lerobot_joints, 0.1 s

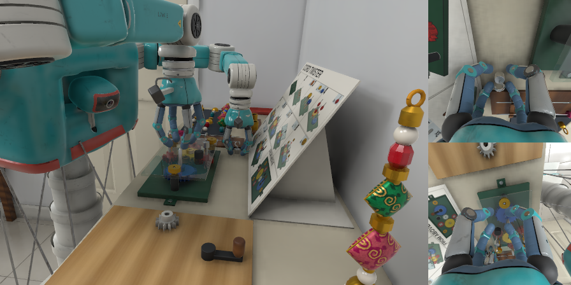R joints 97 48 -72 114 101 -90 -46, 390 -109 125, 1 0 -100, -68 74 0, 30, tips 0 -22 123, 22 0 123, 0 22 123, -22 0 123. L joints 82 49 -75 102 -93 84 -56, 460 162 13, 0 0 -100, -59 -81 0, 35, tips 0 24 123, 24 0 123, 0 -24 123, -24 0 123. Torso joints 338. Base. Camera 595 -604 314, -24 91 -34, 96 27 3
{"right_j1.pos": 96.5, "right_j2.pos": 48.2, "right_j3.pos": -71.7, "right_j4.pos": 114.0, "right_j5.pos": 101.0, "right_j6.pos": -89.8, "right_j7.pos": -46.2, "right_grip.pos": 24, "right_thumb_x.pos": 0.0, "right_thumb_y.pos": -22.1, "right_thumb_z.pos": 123.4, "right_index_x.pos": 21.6, "right_index_y.pos": 0.0, "right_index_z.pos": 123.3, "right_middle_x.pos": 0.0, "right_middle_y.pos": 21.7, "right_middle_z.pos": 123.3, "right_ring_x.pos": -21.9, "right_ring_y.pos": 0.0, "right_ring_z.pos": 122.9, "left_j1.pos": 81.6, "left_j2.pos": 48.8, "left_j3.pos": -75.2, "left_j4.pos": 102.3, "left_j5.pos": -92.8, "left_j6.pos": 84.3, "left_j7.pos": -55.8, "left_grip.pos": 27, "left_thumb_x.pos": 0.0, "left_thumb_y.pos": 23.8, "left_thumb_z.pos": 123.2, "left_index_x.pos": 23.6, "left_index_y.pos": 0.0, "left_index_z.pos": 122.9, "left_middle_x.pos": 0.0, "left_middle_y.pos": -24.2, "left_middle_z.pos": 122.7, "left_ring_x.pos": -24.0, "left_ring_y.pos": 0.0, "left_ring_z.pos": 123.2, "t1.pos": 338.3, "forward.pos": 0.0, "left.pos": 0.0, "turn_left.pos": 0.0}

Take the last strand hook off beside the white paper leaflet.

{"right_j1.pos": 100.0, "right_j2.pos": 40.3, "right_j3.pos": -71.0, "right_j4.pos": 113.9, "right_j5.pos": 102.7, "right_j6.pos": -89.6, "right_j7.pos": -34.1, "right_grip.pos": 25, "right_thumb_x.pos": 0.0, "right_thumb_y.pos": -22.7, "right_thumb_z.pos": 123.6, "right_index_x.pos": 22.0, "right_index_y.pos": 0.0, "right_index_z.pos": 123.5, "right_middle_x.pos": 0.0, "right_middle_y.pos": 22.2, "right_middle_z.pos": 123.7, "right_ring_x.pos": -22.2, "right_ring_y.pos": 0.0, "right_ring_z.pos": 123.7, "left_j1.pos": 81.6, "left_j2.pos": 48.8, "left_j3.pos": -75.2, "left_j4.pos": 102.4, "left_j5.pos": -92.8, "left_j6.pos": 84.3, "left_j7.pos": -55.8, "left_grip.pos": 27, "left_thumb_x.pos": 0.0, "left_thumb_y.pos": 24.0, "left_thumb_z.pos": 123.3, "left_index_x.pos": 23.2, "left_index_y.pos": 0.0, "left_index_z.pos": 122.3, "left_middle_x.pos": 0.0, "left_middle_y.pos": -24.3, "left_middle_z.pos": 122.6, "left_ring_x.pos": -24.1, "left_ring_y.pos": 0.0, "left_ring_z.pos": 122.5, "t1.pos": 338.2, "forward.pos": 0.1, "left.pos": 0.0, "turn_left.pos": 0.0}
